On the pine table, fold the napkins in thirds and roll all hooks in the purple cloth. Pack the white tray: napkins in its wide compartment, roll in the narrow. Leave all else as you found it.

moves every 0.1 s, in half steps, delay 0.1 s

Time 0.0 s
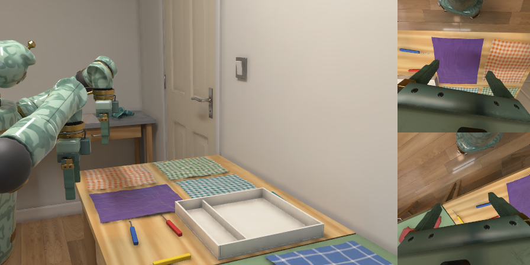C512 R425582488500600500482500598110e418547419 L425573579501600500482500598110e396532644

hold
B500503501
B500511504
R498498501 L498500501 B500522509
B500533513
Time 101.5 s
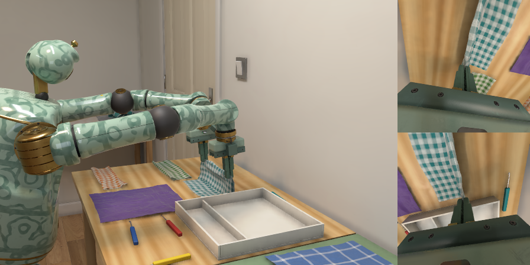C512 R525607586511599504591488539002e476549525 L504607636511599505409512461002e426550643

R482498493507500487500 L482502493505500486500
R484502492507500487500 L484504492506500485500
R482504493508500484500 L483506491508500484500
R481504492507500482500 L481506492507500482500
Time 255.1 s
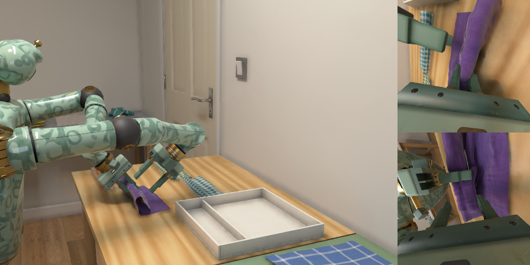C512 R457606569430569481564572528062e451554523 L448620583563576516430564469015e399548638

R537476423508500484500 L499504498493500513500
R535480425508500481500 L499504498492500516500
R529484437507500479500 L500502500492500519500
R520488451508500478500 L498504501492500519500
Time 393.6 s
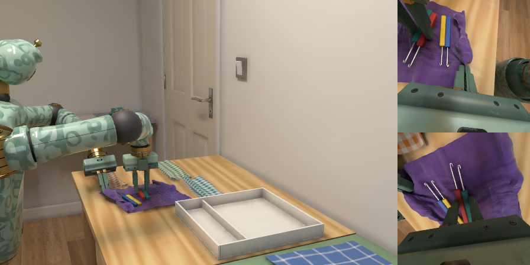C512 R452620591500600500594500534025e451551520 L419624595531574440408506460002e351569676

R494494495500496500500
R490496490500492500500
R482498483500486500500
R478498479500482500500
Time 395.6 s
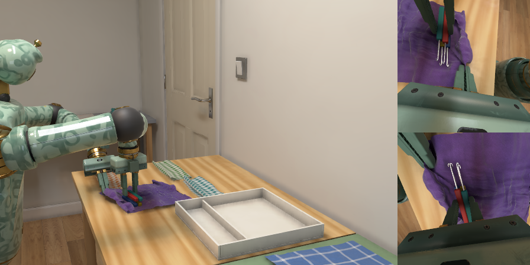C512 R443621583500600501582499557025e454548513 L419624595531574440408506460002e351569676

hold
R497504500
R497504500
hold
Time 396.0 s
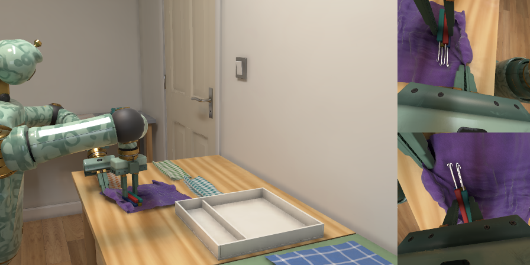C512 R443622583500600501582499557025e454549514 L419624595531574440408506460002e351569676

hold
hold
hold
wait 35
R500498500500500500510
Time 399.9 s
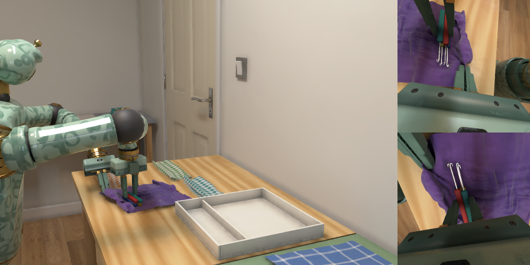C512 R443622583500600501582499557025e454549514 L419624595531574440408506460002e351569676

R500498500500500500503
hold
R499500498500500500506
hold
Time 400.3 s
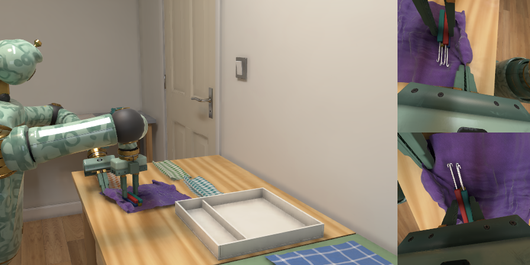C512 R443622583500600501582499557034e454549514 L419624595531574440408506460002e351569676

hold
R500496500
R500488500
R499480498
R499476498
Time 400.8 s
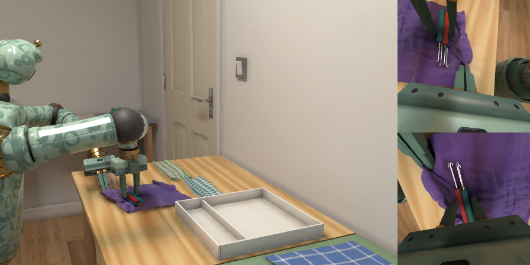C512 R443621583500600501582500557034e454548513 L419624595531574440408506460002e351569676

R499476498
R492484493
R483492485503500500497
R476496476507500502500
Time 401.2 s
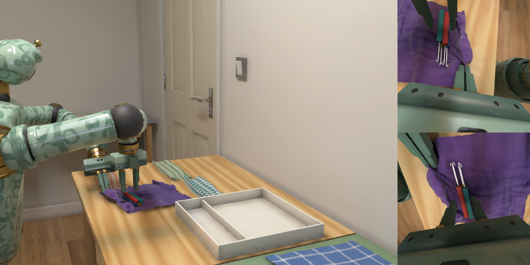C512 R442617582500600501582499557034e454546512 L419624595531574440408506460002e351569676

R474496470508500504500
R474498472505500504500
R477500477504500502500
R486504485 L498500501
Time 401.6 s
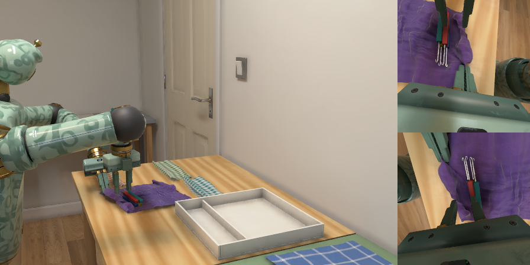C512 R437616576499600506582498556031e456547505 L419624595531574440408506460002e351569676

R493508491501500502500
hold
hold
hold
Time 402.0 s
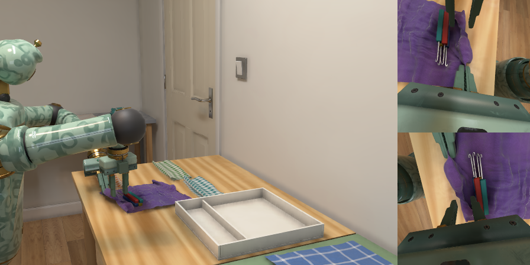C512 R436618575498600507582498557031e456548504 L419624595531574440408506460002e350569676

L503494500500498503500
L505490504499496506500
L508488507499494506500
L508488507499494506500
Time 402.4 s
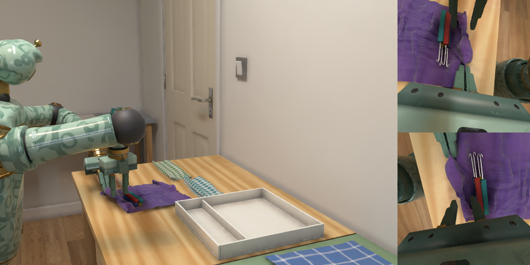C512 R436618575498600507582498557031e456548504 L420622596530575441409503458002e351568676

L508488507499494506500
L506488505499494508500
L508488507501494507500
L508488507499494506500
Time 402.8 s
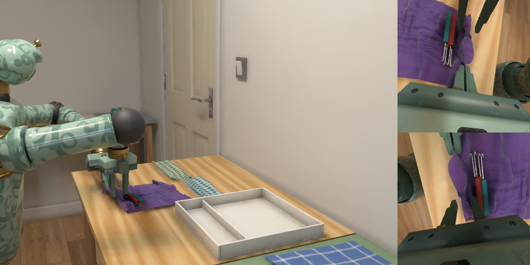C512 R436618575498600507582498557031e456548504 L422620597529576442411498454002e352567676

L508488507499494506500
L505488506499496506500
L502492503
hold
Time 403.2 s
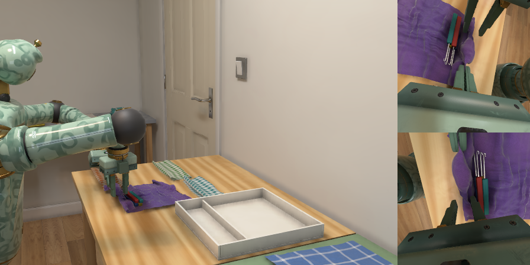C512 R436618575498600507582498557031e456548504 L423618599528577442413495451002e353566676

hold
L499498498500498500500
R500504500
R498508501 L500500500500500500500
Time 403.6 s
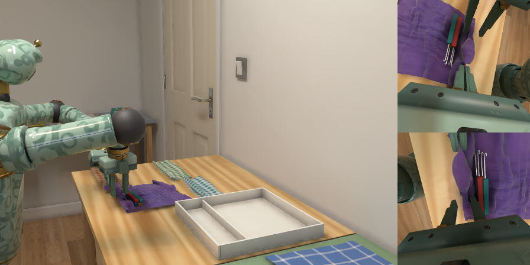C512 R436618575498600507582498557031e456548504 L423618598528577443413495451002e353566676

R498512501 L500500500
R501512502
R501510502
R500510500
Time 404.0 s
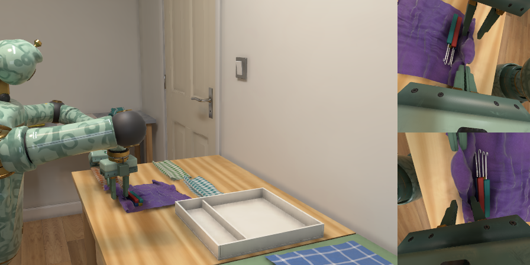C512 R436621575498600506582498557031e456549504 L423618598528577442413495451002e353566676

R500510500
R500510500
R498510501
R498510501
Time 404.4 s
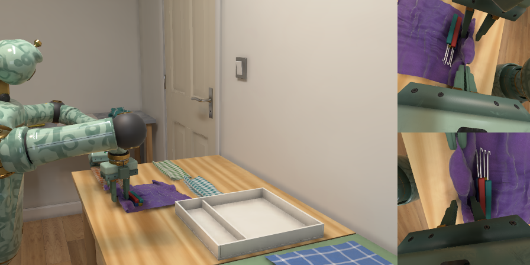C512 R436623575498600506582498557031e456551505 L423618598528577442413495451002e353566675

R500506500
R500502500
hold
hold
hold
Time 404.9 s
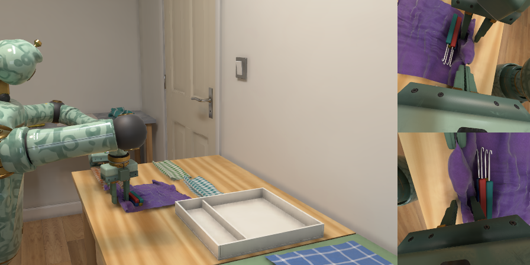C512 R436624575498600506582498557031e456551505 L423618599528577442413495451002e353566675

R499498498498500501497
R500498500
R500498500500500500497
hold
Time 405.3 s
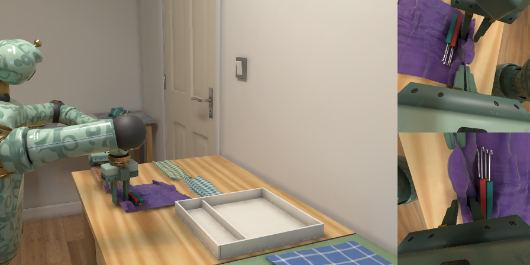C512 R436624575497600506582499557025e456551505 L423618599528577442413495451002e353566675

R500498500500500500497
hold
R500498500500500500497
hold
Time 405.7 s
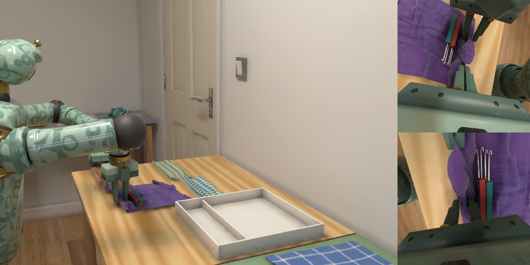C512 R436624576497600506582499557019e456551505 L423618599528577442413495451002e353566675

R499498498500500500497
hold
R500500500500500500497
hold
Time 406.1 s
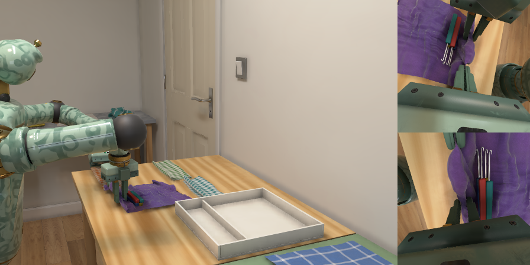C512 R437624576497600506582499557013e456551505 L423618599528577442413495451002e353566676

hold
hold
R499498498500500500497
hold
R500498500502500499497
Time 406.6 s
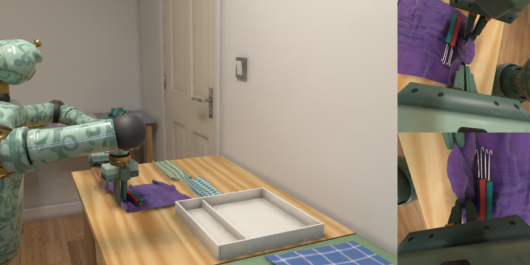C512 R437624575497600506582499557010e456551505 L423618599528577442413495451002e353566675

hold
hold
R499498498500500500497
hold
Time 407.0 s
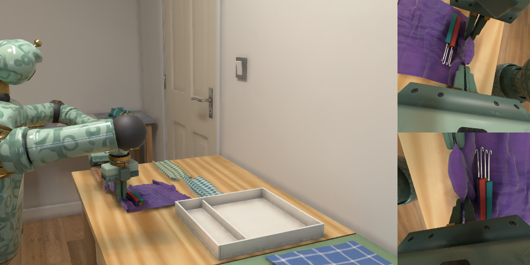C512 R437624576498600506582498557002e456551505 L423618599528577442413495451002e353566675

R500498500
hold
hold
hold
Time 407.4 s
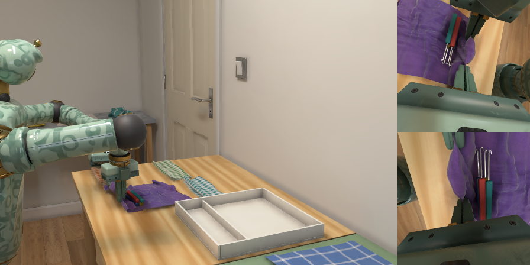C512 R437624576497600506582498557002e456551505 L423618598528577442413495451002e353566675

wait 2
R500488500498500501500 L501498502
R504478502498502504500 L506496501
R507476502498502504500 L508494501500502497500
R510478503499504506500 L510494503
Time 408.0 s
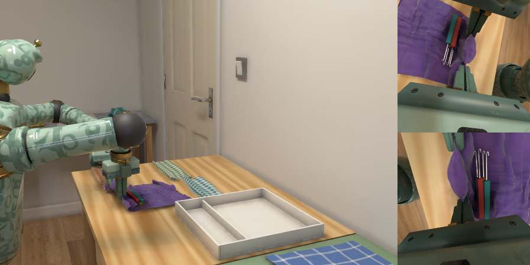C512 R438620576495600505583501556002e456550505 L425618599528577442413495451002e354566675

R512480503498504507500 L509494505500502500500
R512482503495506506500 L511494504498502504500
R513484507493506508500 L512496506498502507500
R516486508495506509500 L512496506497502510500
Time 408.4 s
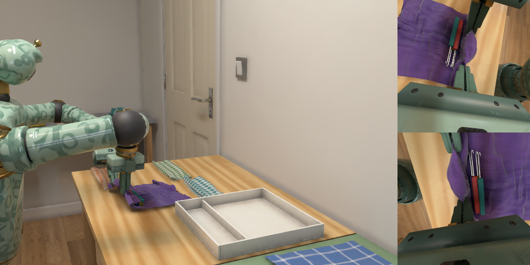C512 R440617577490599503585507552002e456548506 L427617600526577441412493453002e355566675

R516490508496506511500 L512496506497502510500
R515492506496504511500 L511496504496500508500
R516496508494504512500 L511498504496500508500
R513498507494504512500 L510498503496502508500
